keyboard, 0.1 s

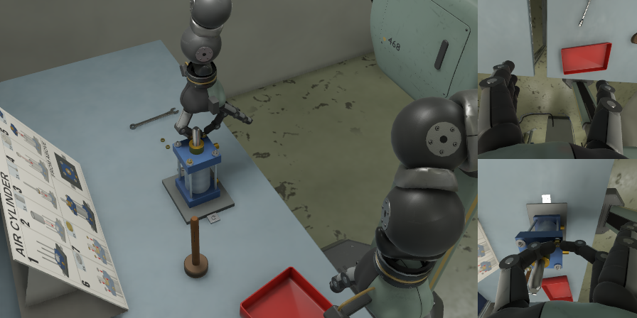R -48 840 883, 0 100 0, 85 0 53, 5, tips 0 -12 130, 23 99 132, 0 11 132, -23 103 129. L 193 656 337, 0 100 0, -47 0 88, 126, tips 0 76 145, 23 -74 147, 0 -74 147, -23 -74 147. Base. Camera 996, 3 72 69, 100 -4 0

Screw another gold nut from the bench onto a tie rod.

R> x5 thumb 0 3 -1 index 0 0 1 middle 0 -5 -2 ring 0 -2 1
